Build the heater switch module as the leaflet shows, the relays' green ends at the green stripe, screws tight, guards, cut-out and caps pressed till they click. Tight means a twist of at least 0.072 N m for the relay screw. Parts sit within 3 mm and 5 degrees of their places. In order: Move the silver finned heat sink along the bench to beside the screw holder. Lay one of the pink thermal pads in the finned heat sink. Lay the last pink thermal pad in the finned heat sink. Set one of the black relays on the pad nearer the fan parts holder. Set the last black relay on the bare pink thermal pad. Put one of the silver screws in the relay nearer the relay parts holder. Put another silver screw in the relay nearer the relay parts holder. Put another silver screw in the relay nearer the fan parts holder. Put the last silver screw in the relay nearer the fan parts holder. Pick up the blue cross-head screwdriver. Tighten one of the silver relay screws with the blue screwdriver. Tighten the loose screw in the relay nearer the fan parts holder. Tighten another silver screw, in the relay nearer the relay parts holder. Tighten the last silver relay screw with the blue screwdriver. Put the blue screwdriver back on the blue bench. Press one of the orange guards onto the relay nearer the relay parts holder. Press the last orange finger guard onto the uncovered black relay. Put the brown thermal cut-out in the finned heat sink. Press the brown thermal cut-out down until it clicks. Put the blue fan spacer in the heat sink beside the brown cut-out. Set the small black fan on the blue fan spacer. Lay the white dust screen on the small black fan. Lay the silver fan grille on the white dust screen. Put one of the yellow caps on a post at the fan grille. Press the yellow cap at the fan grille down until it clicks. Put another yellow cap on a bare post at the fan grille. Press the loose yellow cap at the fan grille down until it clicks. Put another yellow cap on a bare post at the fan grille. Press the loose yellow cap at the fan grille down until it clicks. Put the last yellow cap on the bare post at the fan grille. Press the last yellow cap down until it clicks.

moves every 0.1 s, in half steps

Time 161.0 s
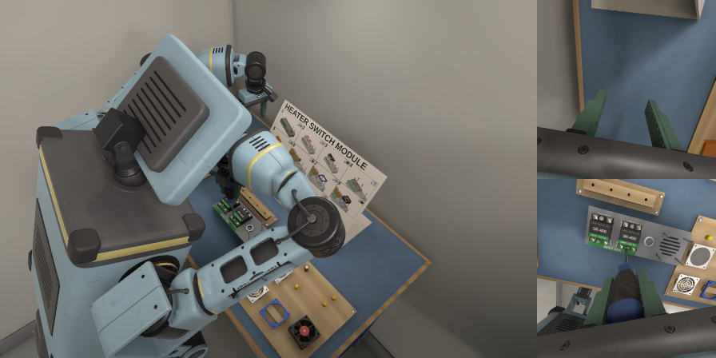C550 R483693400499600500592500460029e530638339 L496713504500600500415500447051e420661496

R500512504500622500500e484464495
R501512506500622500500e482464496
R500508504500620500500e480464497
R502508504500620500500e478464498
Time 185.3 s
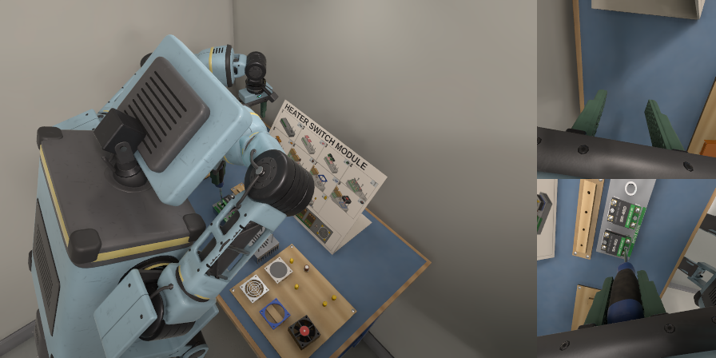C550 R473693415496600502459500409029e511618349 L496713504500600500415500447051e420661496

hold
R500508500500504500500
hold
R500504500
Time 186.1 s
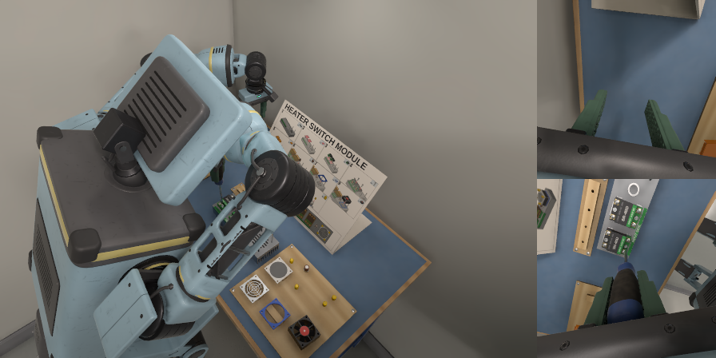C550 R473690415496600501479500402029e511618349 L496713504500600500415500447051e420661496

R498500496500386500500
R498500496500382500500
R500500496499382498500
R501500497499382498500
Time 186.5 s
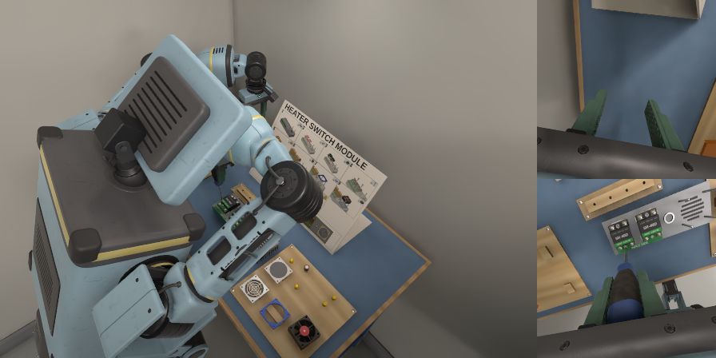C550 R473690414497600497563500422029e517628352 L496713504500600500415500447051e420661496

R501500497500382500500e512532514
R501500497500382500500
R504500498500382500500
R504500498500382500500
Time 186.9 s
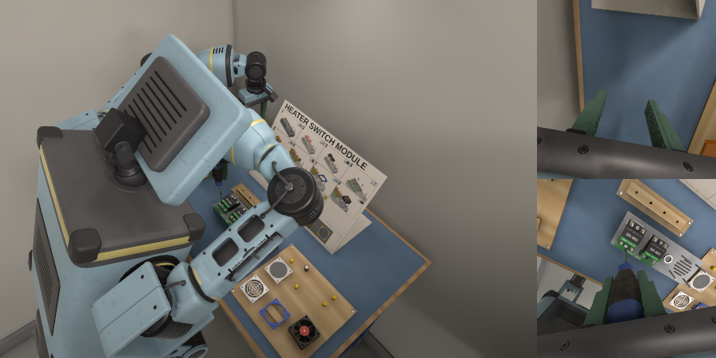C550 R473690413500600496600500500029e520636355 L496713504500600500415500447051e420661496

R503498501500384500500
R503500501501382497500
R503500501501382497500
R503500501500380500500e507526505
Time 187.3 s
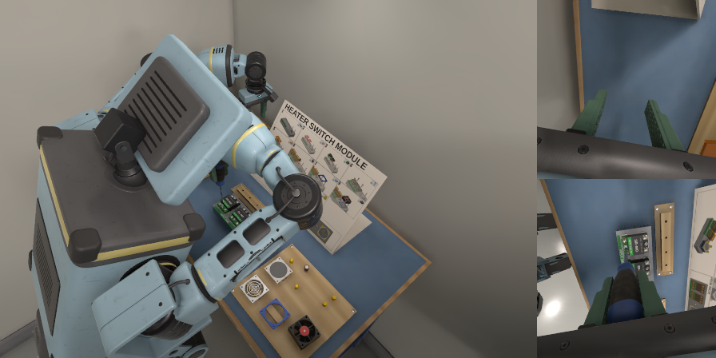C550 R474690413504600498563499578029e522643357 L496713504500600500415500447051e420661496

R503500501500382500500
R501500502499382498500
R501498502499382498500
R500500504499380498500
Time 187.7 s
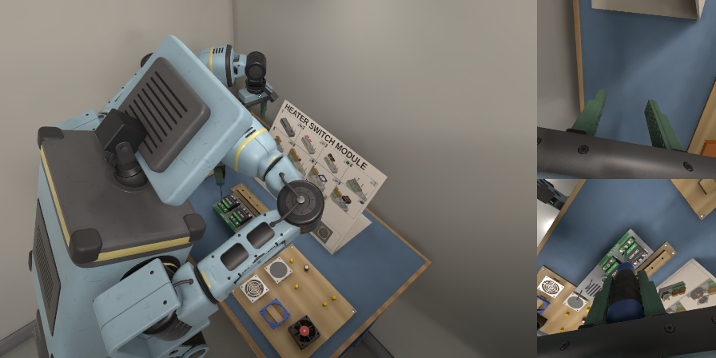C550 R475690414504600501479500598029e524649358 L496713504500600500415500447051e420662496

R500502504500382500500
R499504503500382500500e505524502
R499506503501380497500
R496508502501390497500
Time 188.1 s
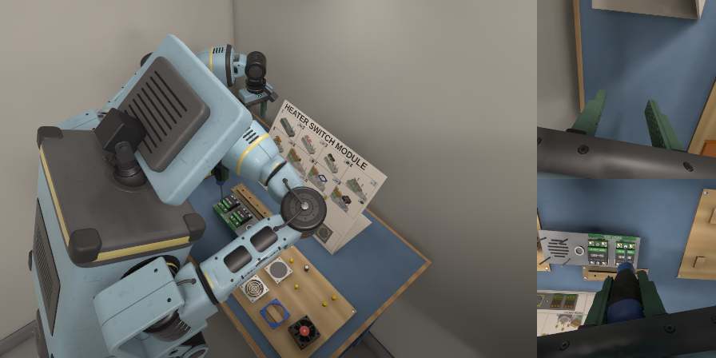C550 R474691415502600504411500545029e525655359 L496713504500600500415500447051e420661496

R498514501500432500500e503516501
R500516500500484500500e505498493
R502512499500544500500e498482496
R502506499500594500500e498480496
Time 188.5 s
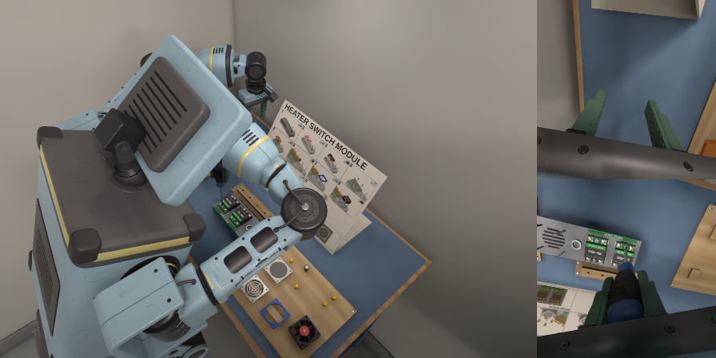C550 R474694414502600504413500549029e525655358 L496713504500600500415500447051e420662496

R501506497498616501500
R503504496499620503500
R500504496499622503500e496474497
R500506496499622503500
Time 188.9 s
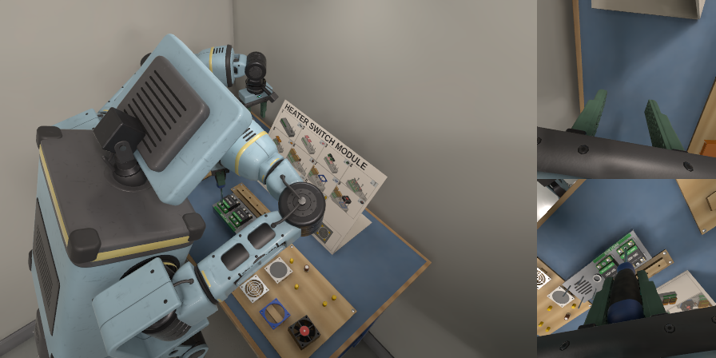C550 R475694414504600501484499599029e524650358 L496713504500600500415500447051e420661496

R498506496498620501500
R498506496498618501500e492474498
R496506497498620501500
R496506497499620503500
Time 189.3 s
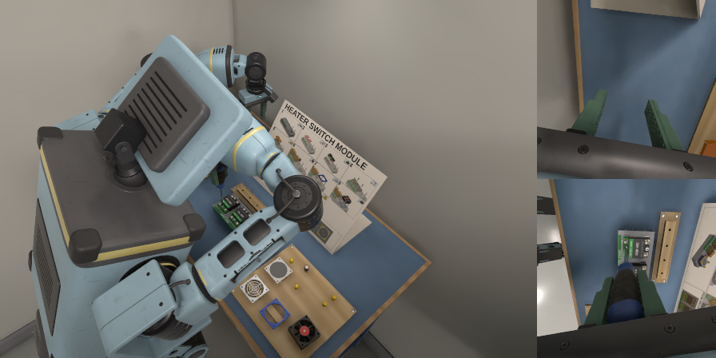C550 R474694414504600498558500582029e523644357 L496713504500600500415500447051e420662496

R496506497499620503500e492470493
R495506498499618503500
R496506500499620503500
R496506500499620503500
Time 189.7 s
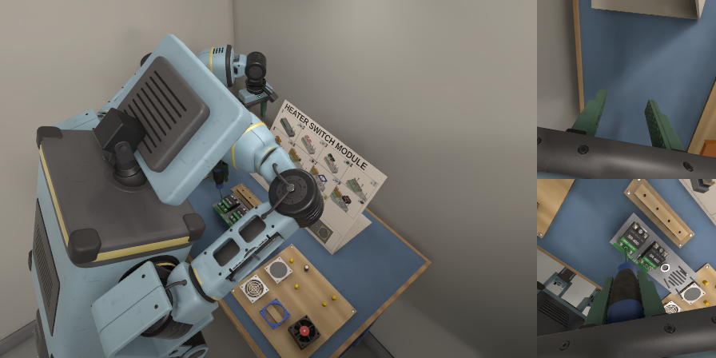C550 R473693413500600496600500495029e521637355 L496713504500600500415500447051e420661496

R496506500499620503500
R496506502501620502500e487466489
R496506502501620502500
R497506504499620503500
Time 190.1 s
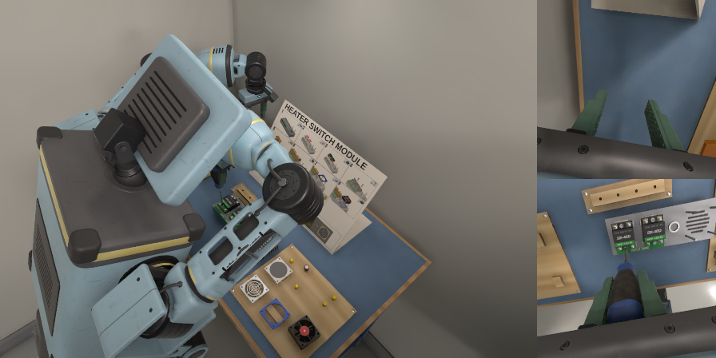C550 R473693414497600498567500426029e518630353 L496713504500600500415500447051e420661496

R498506505499620503500e477458487
R500506504498620501500
R499506503500620500500
R501508502500612500500
